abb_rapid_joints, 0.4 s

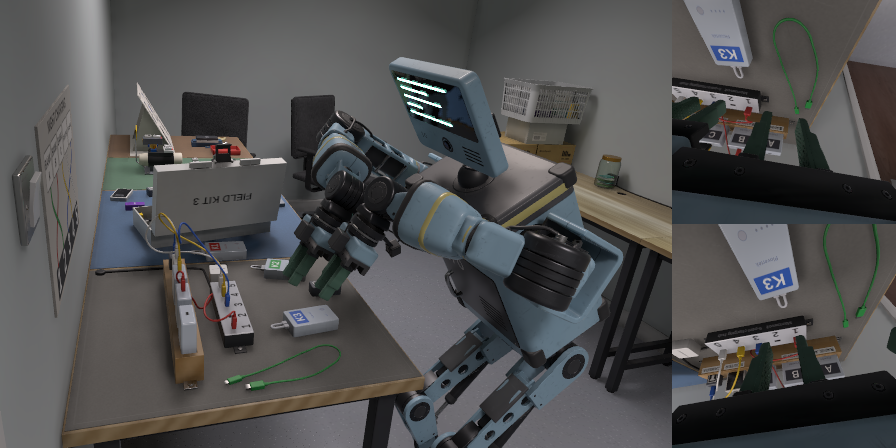R joints 152 6 -108 91 -92 72 -96, 574 34 130, 50 1 -86, -3 100 -1, 30. L joints 148 41 -97 115 -97 79 -112, 547 150 159, 50 -7 -86, 12 99 0, 30. Torso joints 322. Base. Camera 888 980 630, -37 -86 -35, -93 36 9
T_ROB_R: MoveAbsJ [151.6,5.7,-107.7,90.8,-91.8,71.8,-95.8], vmax, fine, tool0;
T_ROB_R: g_MoveTo 29.9;
T_ROB_L: MoveAbsJ [147.7,41.3,-97.0,115.1,-97.0,78.5,-111.7], vmax, fine, tool0;
T_ROB_L: g_MoveTo 30.4;
Set_torso [321.7];
Set_base [0.0,0.0,0.0];

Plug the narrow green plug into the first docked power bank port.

T_ROB_R: MoveAbsJ [151.7,5.9,-107.7,91.1,-91.9,71.7,-95.7], vmax, fine, tool0;
T_ROB_L: MoveAbsJ [147.7,41.1,-97.0,115.0,-97.0,78.6,-111.6], vmax, fine, tool0;
Set_base [-1.0,18.6,8.9];
